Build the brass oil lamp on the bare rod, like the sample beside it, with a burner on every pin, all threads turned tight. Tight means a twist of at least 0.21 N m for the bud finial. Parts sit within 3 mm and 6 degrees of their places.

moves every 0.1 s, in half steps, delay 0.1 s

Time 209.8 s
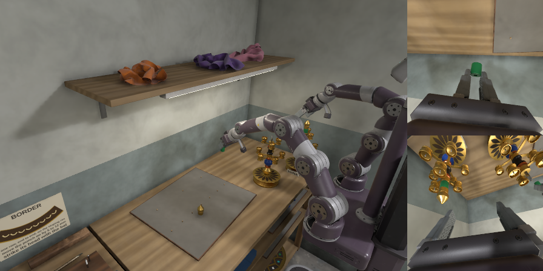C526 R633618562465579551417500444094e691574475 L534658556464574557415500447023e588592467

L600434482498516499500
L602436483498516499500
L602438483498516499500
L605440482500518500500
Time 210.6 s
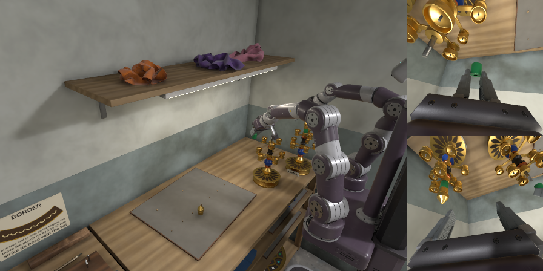C526 R633618562465579551417500444094e691574475 L576634548479574564405500469023e608576448

L602458483500522500500
L582470485498518499500
L556484490499512497500
L529492494501508498500
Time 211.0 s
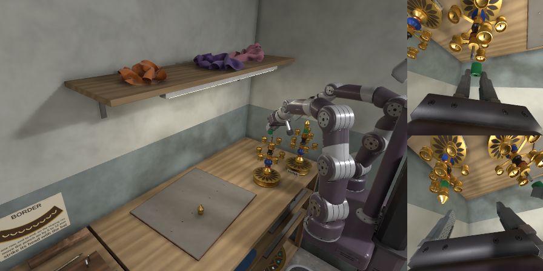C526 R633618562465579551417500444094e691574475 L593628545487574565402500480023e613574441

L510498499500504500500
hold
hold
hold
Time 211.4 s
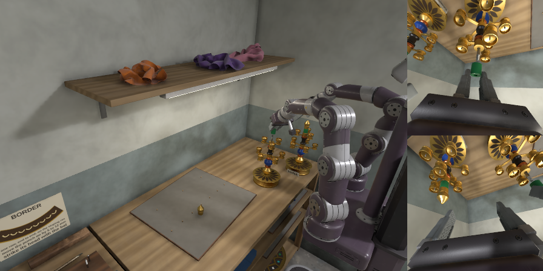C526 R633618562465579551417500444094e691574475 L594628545488574566402500482023e613574441

L500502500
L500506500
L500508500
L500508500
L500508500
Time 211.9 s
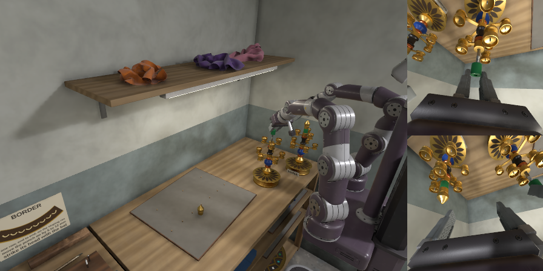C526 R633618562465579551417500444094e691574475 L594630545488574566402500482023e613574441

L500510500
L501508498
L501510498
L501508498
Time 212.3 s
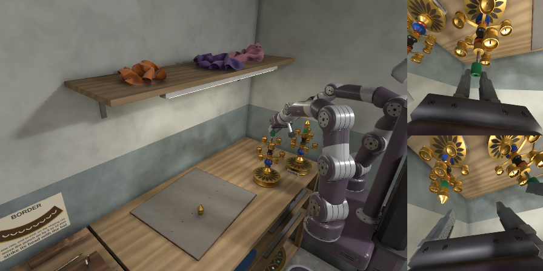C526 R633618562465579551417500444094e691574475 L594632546488574566402500482023e613574442

L501510498
L501508498
L501508498
L501508498
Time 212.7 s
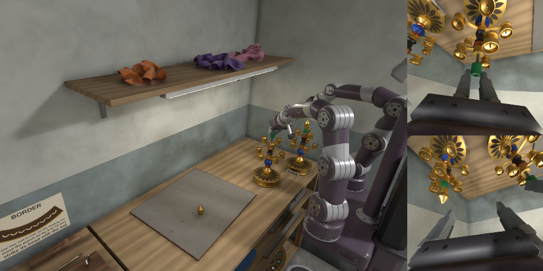C526 R633618562465579551417500444094e691574475 L594634546488574566402500482023e613574442

L501510498
L501510498
L501508498
L501510498
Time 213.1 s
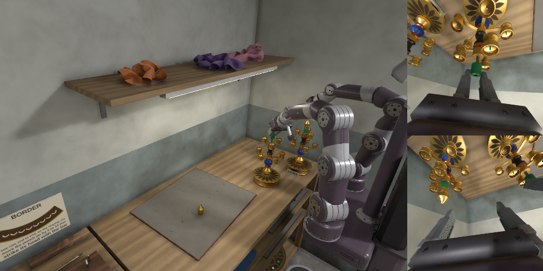C526 R633618562465579551417500444094e691574475 L594635546488574566402500482023e613574442

hold
L500500500500500500500
L500500500498500499500
hold
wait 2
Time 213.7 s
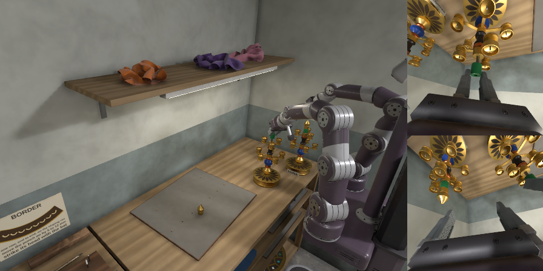C526 R633618562465579551417500444094e691574475 L594635546488574566402500482023e612574442

hold
L498500496
L497500493
hold
hold
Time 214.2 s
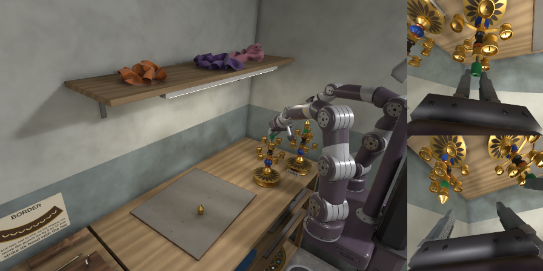C526 R633618562465579551417500444094e691574475 L594635545488574566402500482023e612574442

L503498499
L506498501
L505496503
L504498500
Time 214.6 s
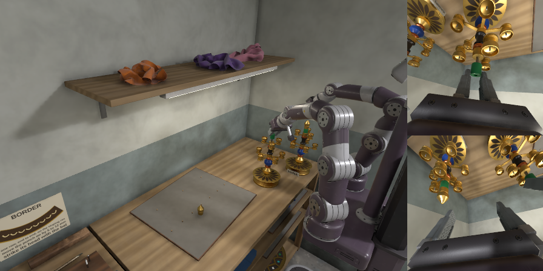C526 R633618562465579551417500444094e691574475 L594635546487574566402499482023e613574443

L503500499
L499504497
hold
hold
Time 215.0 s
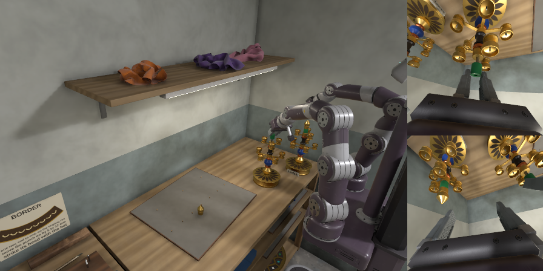C526 R633618562465579551417500444094e691574475 L594636546488574566402500482023e612574443

hold
L501510498
L501520498
L501522498
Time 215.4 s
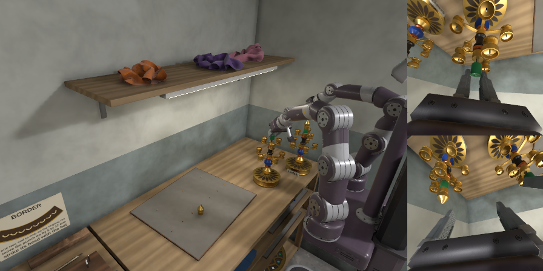C526 R633618562465579551417500444094e691574475 L594638546488574566402500482023e612575443

L501514498
L501506498
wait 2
L501500498498500499522
hold
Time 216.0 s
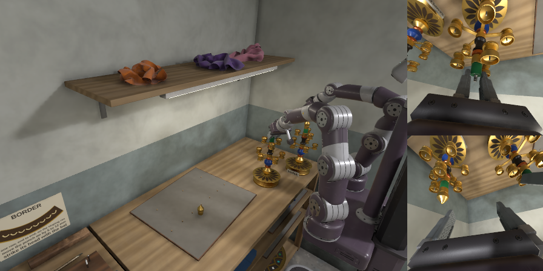C526 R633618562465579551417500444094e691574475 L594640546488574566402500482023e612575444

L501500498500500500500
hold
hold
L499498497
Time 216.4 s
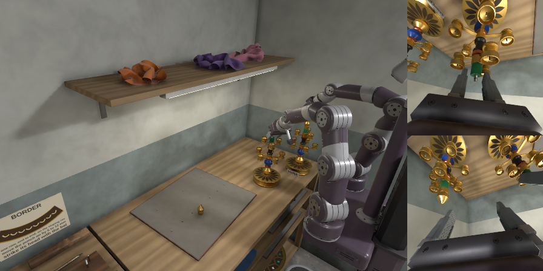C526 R633618562465579551417500444094e691574475 L594640546488574566402500482045e612575444

L500494488
L503488472
L499484452500498500500
L487480433500494500500
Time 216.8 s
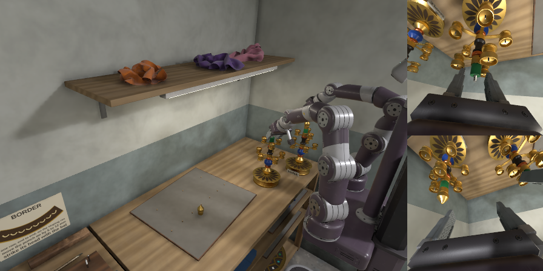C526 R633618562465579551417500444094e691574475 L594639542488574566402500482045e613574439

L465488422500486500500
L444502416498480499500
L426520417497476498500
L417532421496472500500
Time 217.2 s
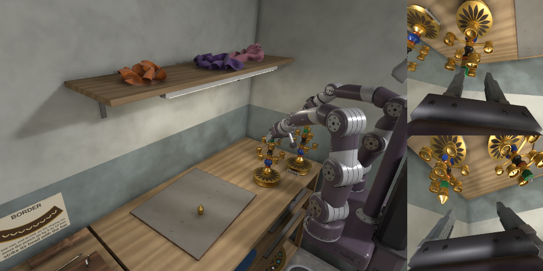C526 R633618562465579551417500444094e691574475 L586638526482574564404500472045e615572426

L411540427496470500500
L411544431497468501500
L409548435497468501500
L407550438496468500500
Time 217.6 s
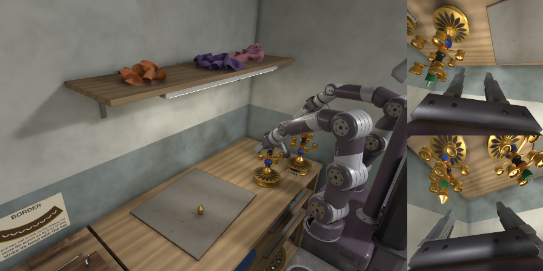C526 R633618562465579551417500444094e691574475 L569647512470576558412501453045e615573425

L406552440497468498500
L405554441497468498500e467502531
L405554441496470500500e457504535
L403556443497470501500
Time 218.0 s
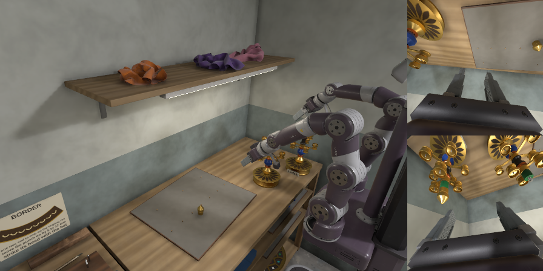C526 R633618562465579551417500444094e691574475 L550657501460577549424501435045e609573431

L405558444497470501500
L405558444498472499500
L403556443498474499500
L403556443497476501500
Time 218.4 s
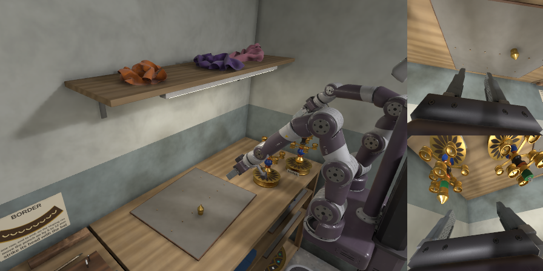C526 R633618562465579551417500444094e691574475 L532669491452579539438501422045e596577438

L405558444499476502500
L407558445500476500500
L409558446500478500500
L413556451499482502500
